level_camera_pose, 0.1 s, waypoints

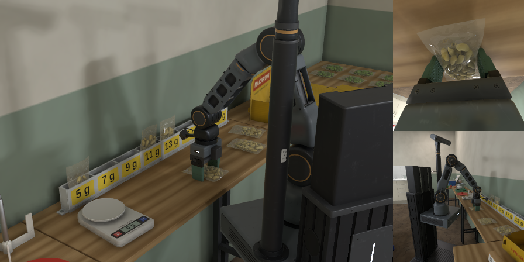R 31 746 1433, 0 100 0, 59 0 81, 70. Base. Camera 758, 0 39 92, 100 0 0
R508687608500600500559500581070 B500500500

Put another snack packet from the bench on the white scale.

R508682608500600500559500581070 B501500500
